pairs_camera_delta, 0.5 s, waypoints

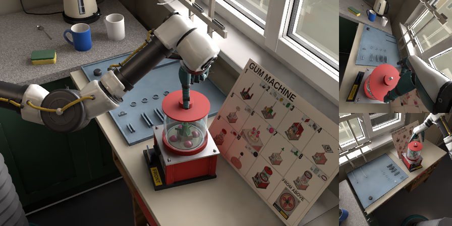R 45 -61 1089, -3 74 68, 3 -67 74, 72, tips 15 -12 123, 15 106 124, 6 43 79, -10 40 66, -22 39 60. Base. Camera 969, 0 -75 -66

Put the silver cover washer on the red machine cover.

position x=-6 y=-22 z=+27 rotation rx=+0.0 ry=+0.9 rz=+0.9 grip=-20 thumb thumb_x=+0 thumb_y=+14 thumb_z=+1 index index_x=+0 index_y=-18 index_z=-2 middle middle_x=+0 middle_y=+1 middle_z=-4 ring ring_x=+0 ring_y=+0 ring_z=+0 little little_x=+0 little_y=+1 little_z=+0 | base forward=+0 left=+0 turn_left=+0.0
